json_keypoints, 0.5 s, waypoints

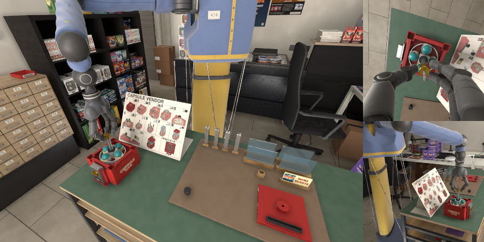R 680 -566 212, -2 0 -100, -98 22 2, 25, tips 0 -24 176, 15 23 178, -15 23 178. Base. Camera 1244 -208 650, -84 -4 -55, -3 100 -2
{"arm": {"points": [682.4, -565.6, 331.8, 701.8, -570.6, 211.4, 658.3, -560.7, 212.2], "thumb": [0.0, -24.1, 176.4], "index": [15.2, 22.7, 178.1], "middle": [-15.2, 23.3, 177.7]}, "base": [0.0, 0.0, 0.000]}

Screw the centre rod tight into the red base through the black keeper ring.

{"arm": {"points": [680.4, -562.4, 331.4, 695.9, -547.9, 211.2, 663.4, -578.8, 211.7], "thumb": [0.0, -23.6, 176.3], "index": [15.2, 21.9, 178.0], "middle": [-15.2, 22.5, 177.6]}}
